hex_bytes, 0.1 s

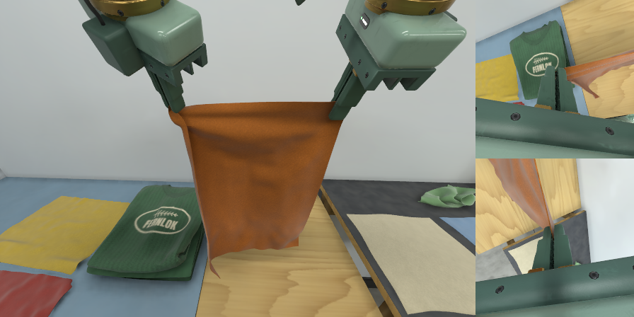R 145 58 256, 3 87 50, 4 -50 86, 2. L -93 49 264, -5 80 59, 81 38 -45, 2. Base. Head 3 29. Camera 1318, 0 48 88, 100 0 0

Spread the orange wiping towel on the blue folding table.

7F9801807800800800FFF7FA80880381280380DFFF800800800800800
